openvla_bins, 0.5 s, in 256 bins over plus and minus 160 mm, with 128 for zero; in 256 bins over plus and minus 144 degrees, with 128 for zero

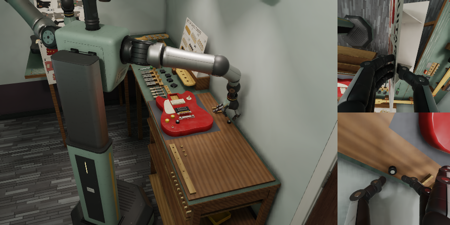R 375 24 1792, 6 72 70, -79 -39 47, 34, tips 0 -27 145, 23 100 132, 0 25 146, -23 102 130. L -612 -477 1869, -5 77 64, -42 -60 68, 0, tips 0 9 144, 23 -6 146, 0 -6 146, -23 -6 145. Base. Camera 1122, 2 -81 -59

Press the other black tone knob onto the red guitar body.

128 132 131 128 128 128 70 128 128 128 128 128 128 128 128 128 128 128 128 128 128 128 128 128 128 0 128 128 128 128 128 128 128 128 128 128 128 128 128 128 128
